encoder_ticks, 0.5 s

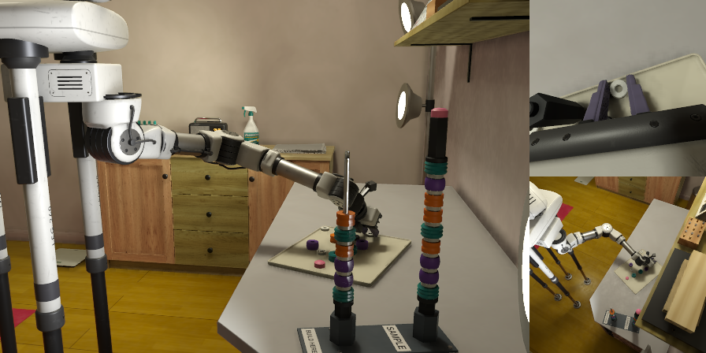R joints -53 82 105 80 146 72 -96, 902 260 24, 46 58 -67, 78 -62 0, 26. Torso joints 668. Base. Camera 583 -1172 499, 0 98 -21, 100 -1 -1
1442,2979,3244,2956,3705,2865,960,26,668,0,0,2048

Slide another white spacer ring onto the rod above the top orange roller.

1435,2999,3228,2977,3687,2884,970,0,669,0,0,2048
